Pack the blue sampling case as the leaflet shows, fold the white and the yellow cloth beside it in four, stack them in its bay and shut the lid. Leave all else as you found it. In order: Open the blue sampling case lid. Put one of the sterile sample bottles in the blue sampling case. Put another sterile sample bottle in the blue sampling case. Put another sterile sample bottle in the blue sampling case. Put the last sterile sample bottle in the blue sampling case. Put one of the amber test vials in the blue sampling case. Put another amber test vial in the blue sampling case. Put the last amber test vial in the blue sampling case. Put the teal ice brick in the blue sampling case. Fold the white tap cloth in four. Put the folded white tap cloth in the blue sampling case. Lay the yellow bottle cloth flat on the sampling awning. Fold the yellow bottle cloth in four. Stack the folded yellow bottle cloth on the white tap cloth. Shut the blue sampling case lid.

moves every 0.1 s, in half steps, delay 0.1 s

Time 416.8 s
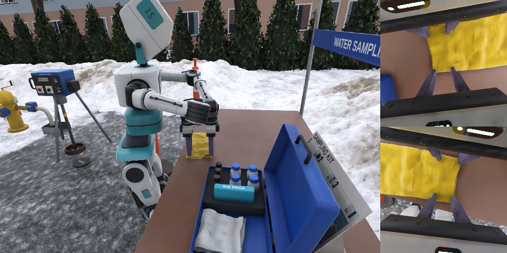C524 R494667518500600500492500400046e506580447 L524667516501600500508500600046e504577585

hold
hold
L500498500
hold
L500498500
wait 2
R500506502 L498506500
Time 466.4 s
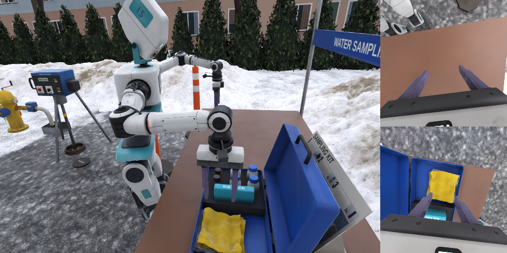C524 R519629387500600500402500520072e449571410 L543635616500600500522499598100e484558661

R521442505500500487500
R529432508500500487500
R535428512499500485500
R540428513500500482500
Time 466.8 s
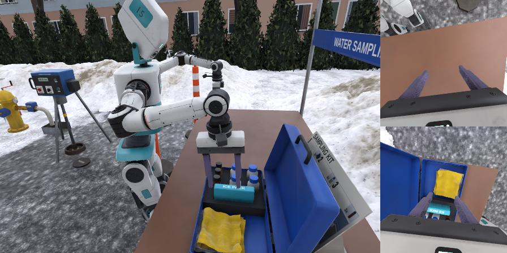C524 R524617388510600500402509520072e449571410 L543635616500600500522499598100e484558661

R543430514499500480495
R548434516499500480500
R553436516499498480495
R559440519499498480500
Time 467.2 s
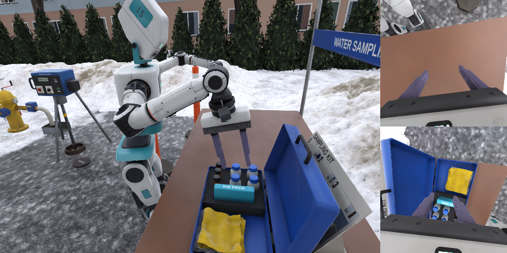C524 R533601391524597499405523520061e454570411 L543635616500600500522499598100e484558661

R561446523499500480495
R564450526499500480500
R568454524500498482495
R573460524500498482500
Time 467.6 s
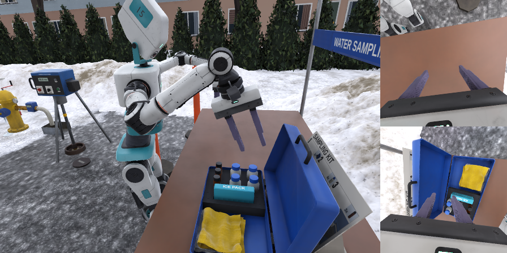C524 R547588396538593499409537519051e462569413 L543635616500600500522499598100e484558661

R577470519497500481495
R581482510497500481500e530490514
R582496503498498483495e532492515
R575506498497500486500
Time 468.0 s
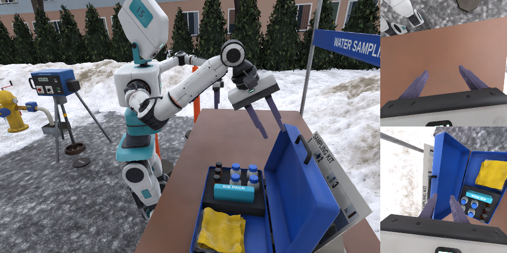C524 R564582400550587499415549518041e471567416 L543635616500600500522499598100e484558661

R566514494496500488495
R550514493498500492500
R535512494499500494497
R518506495
